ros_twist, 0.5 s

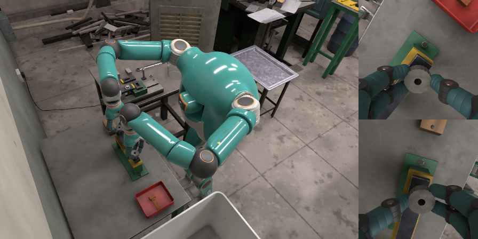R 471 -86 149, -1 0 -100, -95 -31 1, 21, tips 0 -18 145, 12 20 146, -12 21 146. L 472 70 148, 0 0 -100, 83 55 0, 22, tips 0 21 144, 12 -18 146, -12 -18 146. Base. Camera 699 645 1033, -41 -53 -74, -83 56 5

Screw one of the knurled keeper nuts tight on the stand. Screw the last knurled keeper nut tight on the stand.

right_twist: {linear: {x: 0.006, y: -0.001, z: -0.011}, angular: {x: 0.00, y: 0.00, z: 0.00}}
right_gripper: {position: 0.007}
right_thumb: {thumb_x: 0.000, thumb_y: 0.000, thumb_z: 0.000}
right_index: {index_x: 0.000, index_y: 0.000, index_z: 0.000}
right_middle: {middle_x: 0.000, middle_y: 0.000, middle_z: 0.000}
left_twist: {linear: {x: 0.000, y: 0.000, z: -0.010}, angular: {x: 0.01, y: -0.01, z: 0.01}}
left_gripper: {position: 0.007}
left_thumb: {thumb_x: 0.000, thumb_y: 0.000, thumb_z: 0.000}
left_index: {index_x: 0.000, index_y: 0.000, index_z: 0.000}
left_middle: {middle_x: 0.000, middle_y: 0.000, middle_z: 0.000}
cmd_vel: {linear: {x: 0.000, y: 0.000}, angular: {z: 0.000}}
